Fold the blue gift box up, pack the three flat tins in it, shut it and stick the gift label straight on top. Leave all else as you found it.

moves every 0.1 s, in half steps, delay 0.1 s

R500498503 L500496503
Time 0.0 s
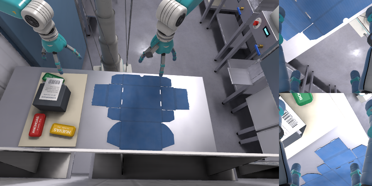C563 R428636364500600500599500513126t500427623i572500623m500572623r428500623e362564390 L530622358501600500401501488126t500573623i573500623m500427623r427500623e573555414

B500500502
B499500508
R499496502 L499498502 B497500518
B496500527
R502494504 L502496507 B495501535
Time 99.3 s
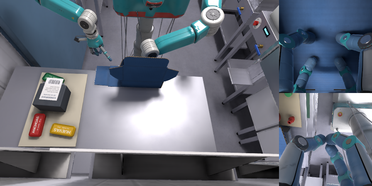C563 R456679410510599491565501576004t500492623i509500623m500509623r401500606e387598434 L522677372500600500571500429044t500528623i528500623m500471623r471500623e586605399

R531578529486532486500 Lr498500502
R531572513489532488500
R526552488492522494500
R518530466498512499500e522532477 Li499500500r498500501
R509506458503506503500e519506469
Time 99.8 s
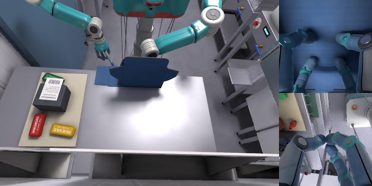C563 R464696410514597480580500559004t500492623i509500623m500509623r401500606e391615434 L522677371500600499571500429045t500528623i528500623m500470623r471500624e586605399

R503488463505500504500e508486472
R491462474503492503500 Lm500498500
R479440482505486504500
R483430480506476505500r501500500
R491430471509466508500r500500499
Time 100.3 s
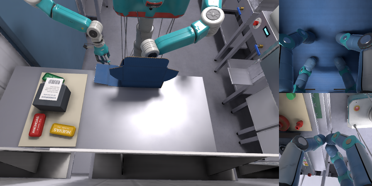C563 R461687404512598485576500565004t500492623i509500623m500509623r404500609e390605430 L522677371500600499571500429045t500528623i528500623m500470623r471500623e586605399

R500434466511462509500r500500499 Li500500501m500500501
R508442465509462511500 Li501500501
R519450469510460513500r496500496
R525458471510462513500r493500495 Lm500501501
R529470478507472511500r494500495 Li502500501m500501500r499500500
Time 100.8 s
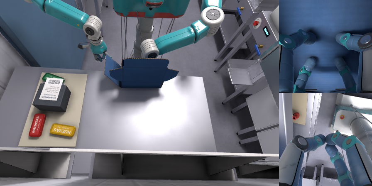C563 R464672395503600498546500589004t500492623i509500623m500509623r407500611e397596419 L522677371500600499571500429045t500528623i527500623m500470623r471500624e586605399

R533482486502480507500r494500495 Lm500502500
R534492494r493500493
R534500500502496501500r494500494 Li503500501r500500501
Rr494500495
R508502499r494500495 Lr499500501
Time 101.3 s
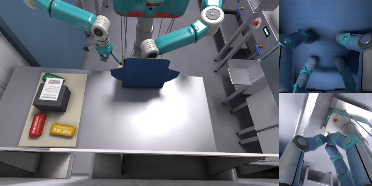C563 R470669393500600500538500592004t500492623i509500623m500509623r410500614e403597412 L522677371501600500571499429043t500529623i529500623m500473623r472500623e586605399

R492500501500498500500r494500495
R477500502500502500500r494500495
R467508511498512496500r494500495
R462518520495524490500r494500495
R468530525493534486500r495500495 Lm500498501r497500501
